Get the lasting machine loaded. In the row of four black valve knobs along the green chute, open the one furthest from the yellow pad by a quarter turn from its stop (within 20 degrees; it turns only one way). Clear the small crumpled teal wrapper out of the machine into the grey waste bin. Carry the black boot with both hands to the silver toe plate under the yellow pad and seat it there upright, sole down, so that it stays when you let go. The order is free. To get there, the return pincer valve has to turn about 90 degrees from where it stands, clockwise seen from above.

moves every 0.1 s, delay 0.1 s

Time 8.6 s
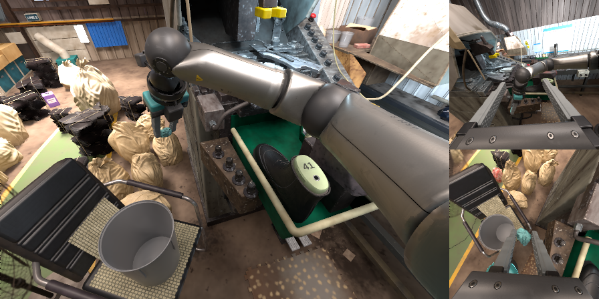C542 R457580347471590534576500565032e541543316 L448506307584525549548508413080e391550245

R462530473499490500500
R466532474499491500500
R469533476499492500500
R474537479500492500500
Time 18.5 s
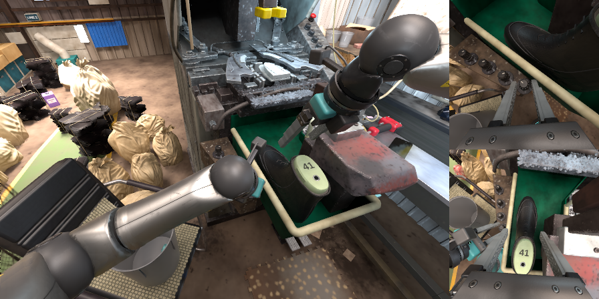C542 R539573334485591540594500534070e606531276 L518611329527581552589500455031e442577270

hold
hold
hold
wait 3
L500499500500504500500
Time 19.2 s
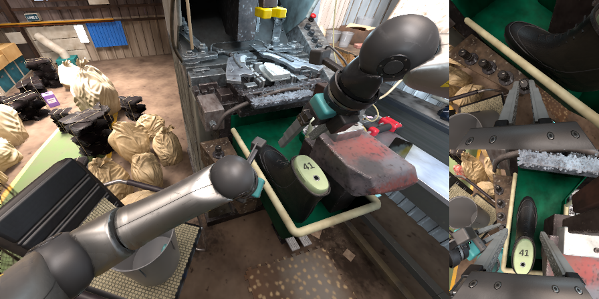C542 R539573334485591540594500534070e606531276 L518611329527581552589500455020e442577270

L500499500500509500500
L500499500500514500500
L500499499500518500500
L501499499500519500500
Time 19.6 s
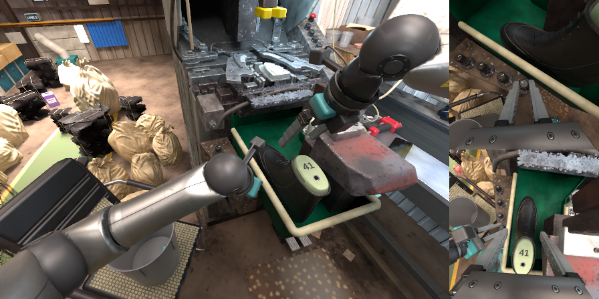C542 R539573334485591540594500534070e606531276 L518611329532581549583500445020e439576270

L501499499500520500500
L501499499500520500500
L501499499500520500500
L501499499500520500500
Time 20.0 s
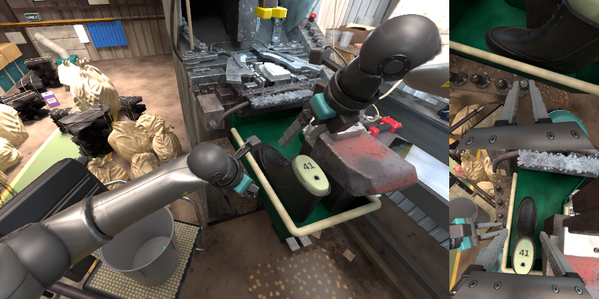C542 R539573334485591540594500534070e606531276 L518611329545581538565500424020e434572272

L501500499500520500500
L501500499500520500500
L501500499500520500500
L501500499500520500500
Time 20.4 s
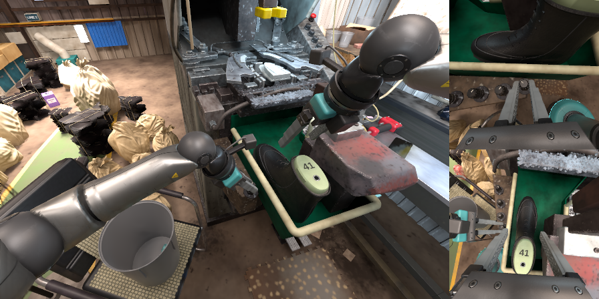C542 R539573334485591540594500534070e606531276 L518611329554581524540500408020e432568274

L501500498500520500500
L501500498500520501500
L501500498500520501500
L501500498500520501500
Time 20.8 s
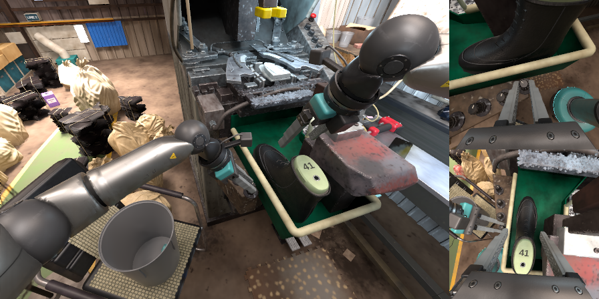C542 R539573334485591540594500534070e606531276 L518611329559581508513500401020e435565277

L501500498500521501500
L501500498500521501500
L501500497500520501500
L501500497500520501500
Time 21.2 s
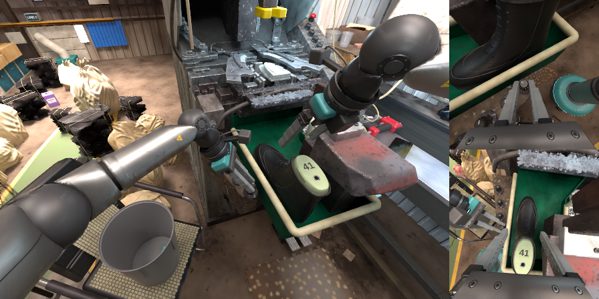C542 R539573334485591540594500534070e606531276 L518610329559581491484500401020e442561280

L501501497500520501500
R500500499 L501500497500517501500
L501500497500512501500
L501500497500507501500
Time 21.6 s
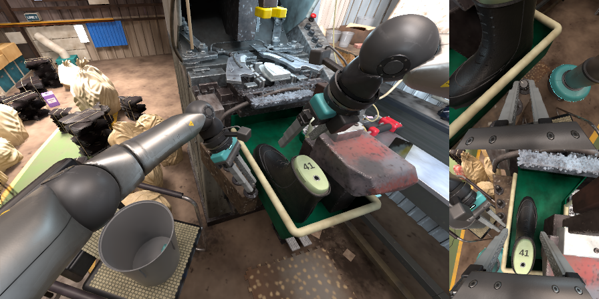C542 R539573334485591540594500534070e606531276 L518610329554581476459500409020e453556284

L501500497500504501511
hold
L500501498
hold
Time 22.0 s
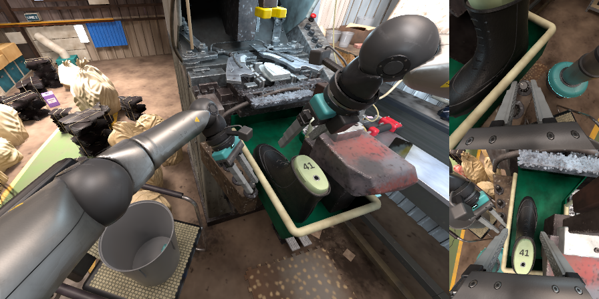C542 R539573334485591540594500534070e606531276 L519610328552581472453500412031e457554285

hold
hold
hold
Le499496501
Le498491503
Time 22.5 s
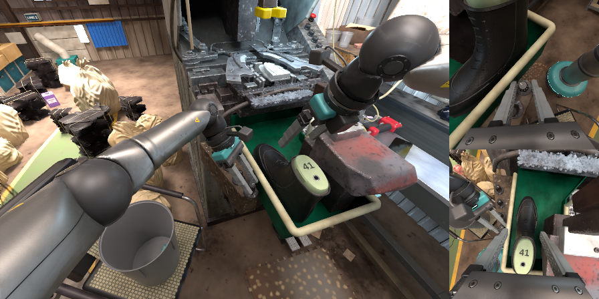C542 R539573334485591540594500534070e606531276 L518611328552581472453500412031e457554285

L500500501e497488503
Le497488503
Le498488503
Le499487503
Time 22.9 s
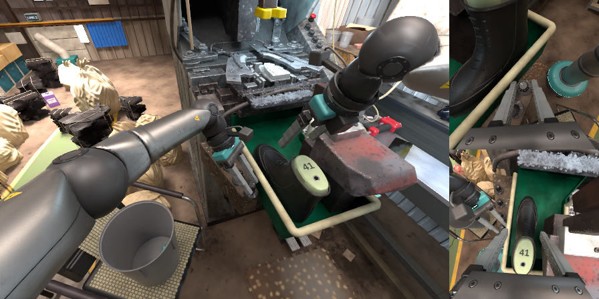C542 R539573334485591540594500534070e606531276 L519611328552581472453500412031e456550286

L500499500e500487503
Le501488503
Le503488503
Le503488502
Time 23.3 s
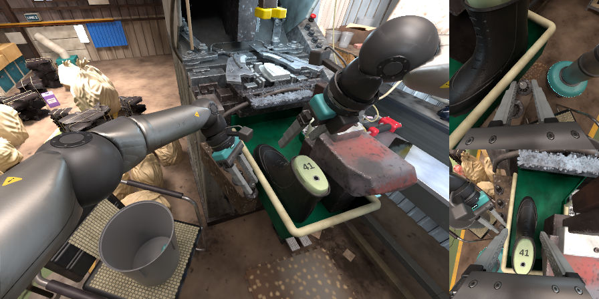C542 R539573334485591540594500534070e606531276 L518611328552581472453500412031e456545287

Le503489502
hold
hold
hold
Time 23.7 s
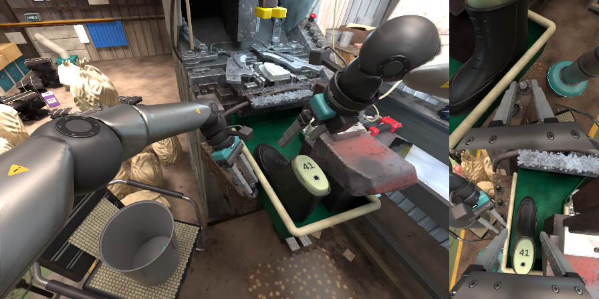C542 R539573334485591540594500534070e606531276 L518611328552581473453500412031e457540288

R501504499500501500500 L499497501
R502510499500502500500 L497493502
R503517497500502500500 L495488503500499499500
R503521496500502500500 L493483503500498498511
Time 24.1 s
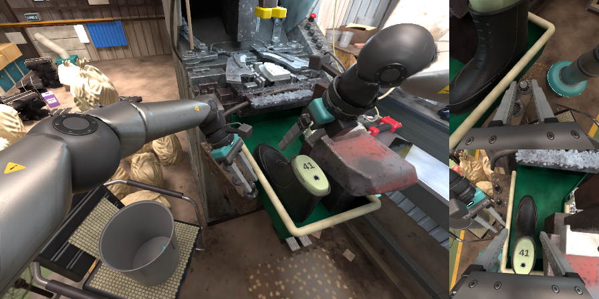C542 R539576333486591540595500532070e606531276 L517609329552581472453500412031e457540288

R502523496500502499500 L493479501499496496500
R502524497 L494478499498494493520
R502523497500501500500 L495478496497492490500e467488497
R502521497 L497477494497489488514
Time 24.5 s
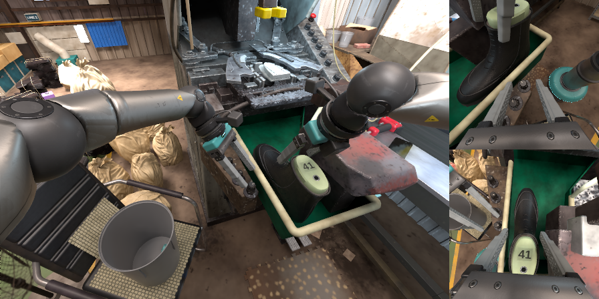C542 R541586332488591540595500530070e607531274 L515600329560576475460502408053e448535288

R501518497 L499478493496488487500
R500515498 L499478493496487486514
R501510499 L499479493496487486500
R501506499500500500460 L499480492496487486506
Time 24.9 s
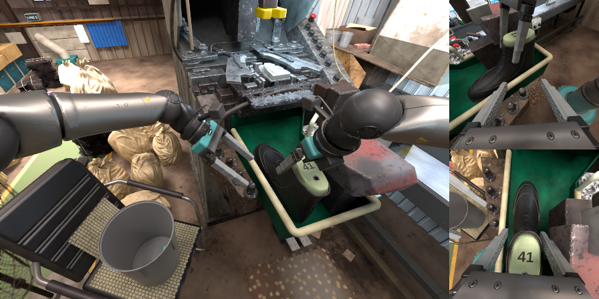C542 R541594331487591540595500530070e608531273 L514591326577562484478503403076e431533285

R500502500500500500460 L502483492498487487500
R499501500500500500460 L504487493500486489500
R498500500500499500490 L507491493502485491500
R498500500500499500490 L509495492503484492500
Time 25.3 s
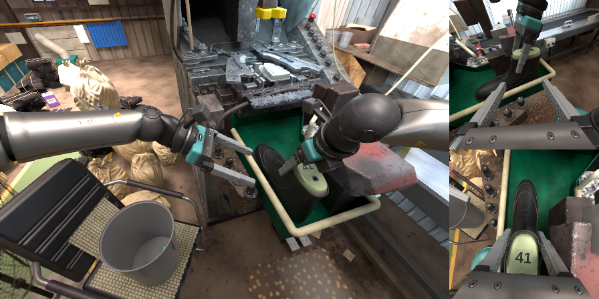C542 R541595331488591540596500529057e608531273 L515584323588547500499503400080e418535278

R498500500500500500490 L512497491504483493500
R498500500500500500490 L513498492504482494500
R499500500500500501490 L512499492505482494500
L512499492505482494500
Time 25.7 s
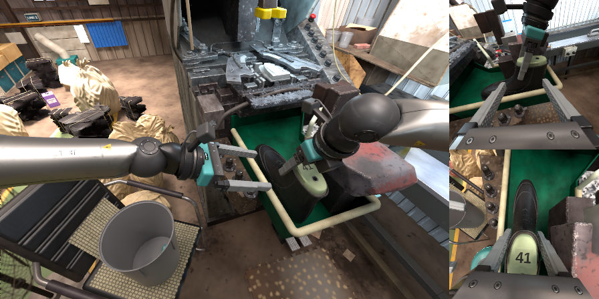C542 R541595331488591540596500529056e607532273 L520583319589538526525507403080e411535274

L511498492505482494500e505508503
L511498493505482494500e509514505
L510500492505482494500
L510499492505482494500
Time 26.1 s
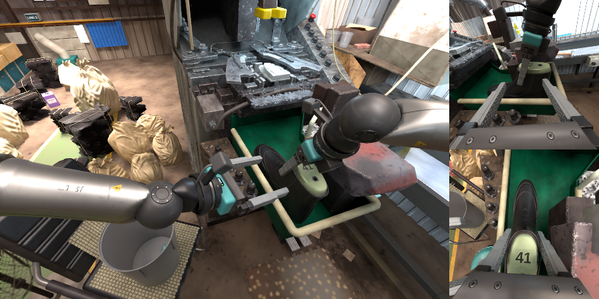C542 R541595331488591540596500529055e608531273 L525583315582528551550511414080e414539275

L510498492505482494500
L509498492505482494500
L508499492504483495500
L506499493503486496500
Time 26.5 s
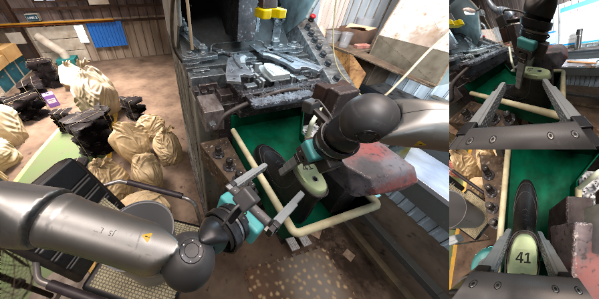C542 R541595330488591540596500529055e608531273 L529582311568517571571511430080e423552278

L504499496503490497500
L502499498502493498500
L501500499
hold
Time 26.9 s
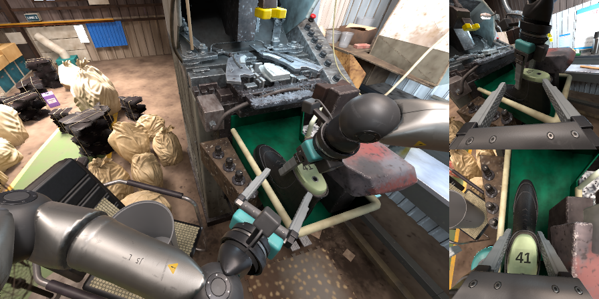C542 R541595330488591540596500529055e608531273 L531582309558512580580510441080e431561277

hold
L503503499500499500500
L507506499
L513510497500499500500
L517513497500498500500
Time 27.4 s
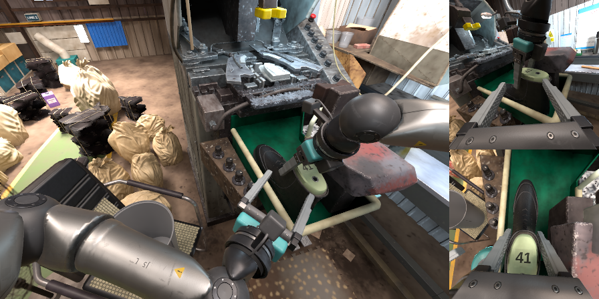C542 R541595330488591540596500529055e608531273 L533583309557512581580510442080e434563277

L519514498
L517514500500499500500e521509500
L514512504500499500500
L511510508
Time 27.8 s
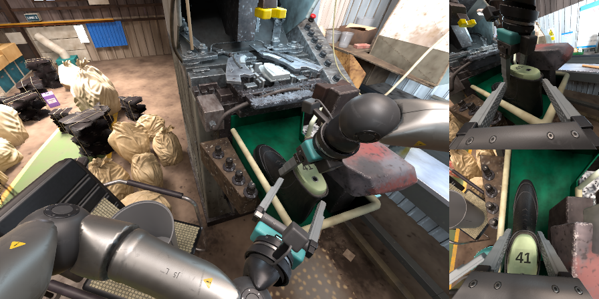C542 R541595330488591540596500529055e608531273 L540588308555512582582511443080e443568277

L508508510
L507507510500500500497
L505505508
L503503505
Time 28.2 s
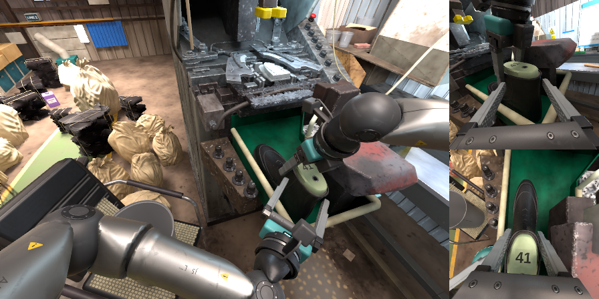C542 R541594330488591540596500529055e608531273 L544592312555512583582511444080e447570277

L501502502499500500497
hold
L500500501500500501497
hold
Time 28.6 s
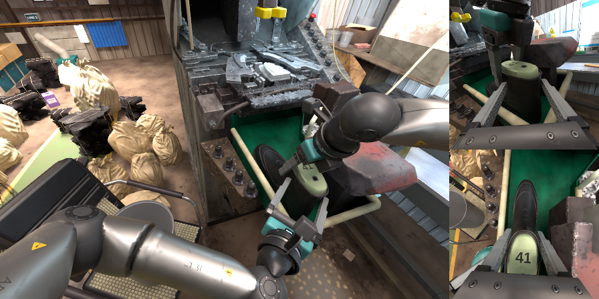C542 R541594331488591540596500529055e608531273 L545593313555512583582510444074e448570277

L499500502500500500497
hold
R499500500500499500500
hold
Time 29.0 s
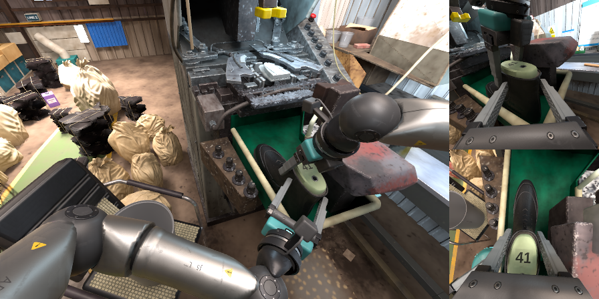C542 R541594331488591540596500529055e607531273 L545593313555513583582510444070e447570277

hold
L499499502
R499496500499499500500 L500495502
R499491500498500500500 L500489502499501500500
R499481499496501499500 L499478501498502499500
R498472497494502498500 L498469500497502499500
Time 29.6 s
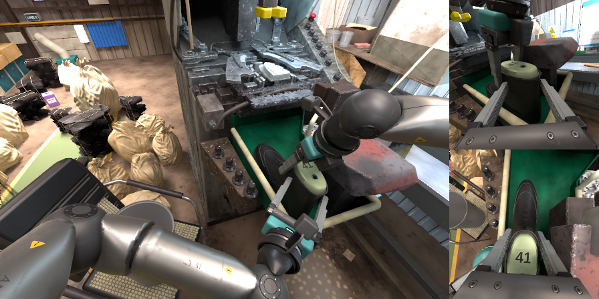C542 R541593331487591539596501529055e607531273 L545591313555514582582509444070e447569277

R497465497493502497500 L497462500496503499497
R497458496493502498500 L496458501495504499500
R497454495494503498500e489500520 L496454500496504499500
R497453494495503498500e487497522 L496454499496504500500
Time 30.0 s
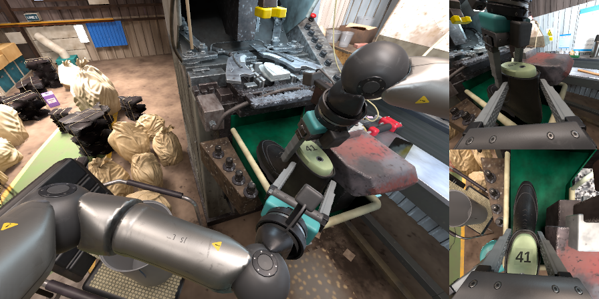C542 R540580330491595530597501525055e604533279 L544576313559518579580503440069e443560281

R497452494495503499500 L496452499496504500500
R497451494496503499500 L497451498497504499500
R498449495499503500500e486487518 L497451499499504499500e496480503
R498449497502503500500e490478512 L498451499499504500500e492461505
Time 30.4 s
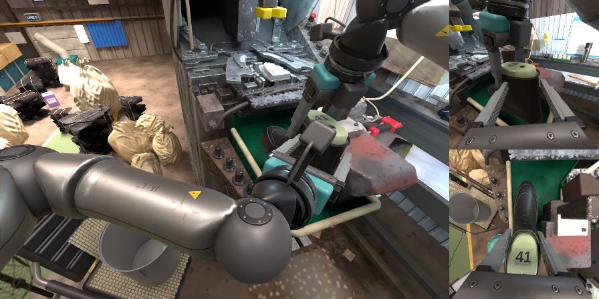C542 R540562329495597523598500520055e598532288 L542557311563523574577497436069e439547285

R498449499505502501500e493474507 L499452500500503500500e494453505
R498449502507501502500e494473504 L499453502501502500500e496460502
R498454508509501502500e494476503 L499458506502502500500e495472499
R496458515510500502500e494478502 L498463512502502500500e493477499
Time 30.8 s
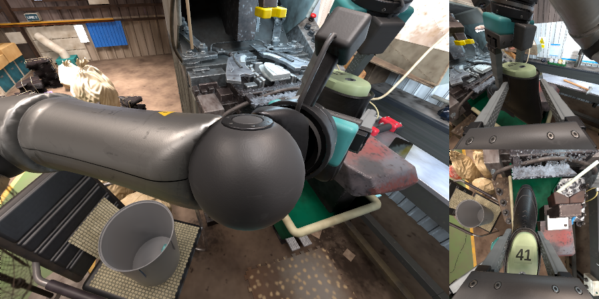C542 R539541329495596528599500517055e595523292 L541537312565524572575496434068e437531287

R494467525510500502500e494480502 L497471521502502500500
R493476534510500502500e494486503 L496481530502502500497
R492485543511500502500e492493506 L495489539
R491490549511500502500e490497509 L494495545502501500500
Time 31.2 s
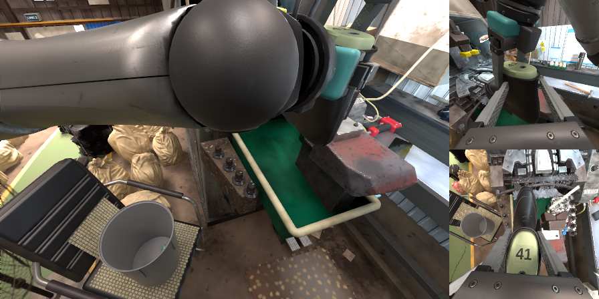C542 R538529339494591540599500516055e592515293 L539526321566523571574498433067e434524285

R490493552511500503500e489499510 L493498548
R490494552511500503500 L493498548502500499497
R491493552512501502500 L494498548
R492493550511500502500 L495499547
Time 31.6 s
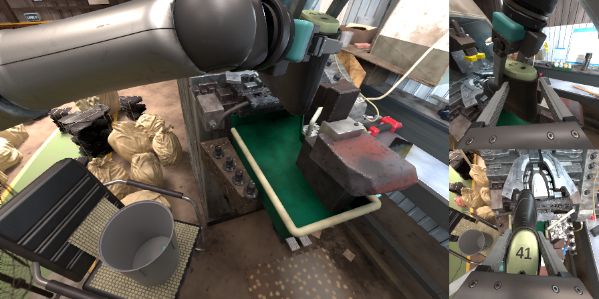C542 R535526360492585551599500516055e587514298 L536524341566522571573499432065e431524284

R496494546509499502500 L499501545501500500497
R500494543508499501500 L503502543501499501500
R505494539506498501500 L508502540501498501500
R509495535505498501500 L512502536500498500500
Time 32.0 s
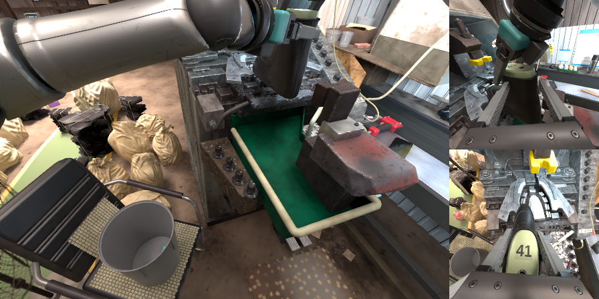C542 R534526381490578561599500516055e581515302 L536524360566521572573499432064e437521286

R511496534506498501500 L515503535500498500500
R512496533506498501500 L515504534500498500500
R511497530505497501500 L514504531500498501500e541497502
R509497526504498501500 L512504528500498500500
